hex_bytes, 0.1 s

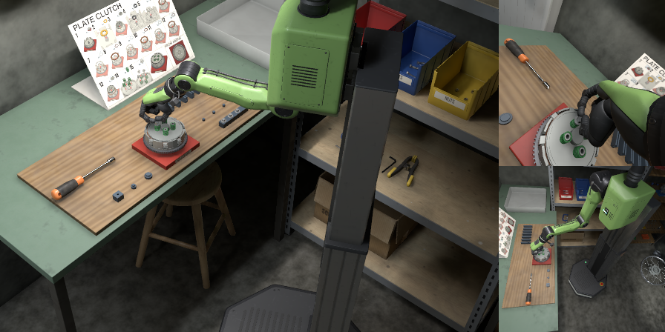R -232 1351 1607, 0 100 0, -92 0 39, 0, tips 13 43 104, 24 51 108, 6 44 70, -10 43 62. Base. Camera 2317, 3 69 73, 100 -4 0

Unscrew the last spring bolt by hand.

800800800800800800FFF7E97F780181181A800800800800800800800800800800
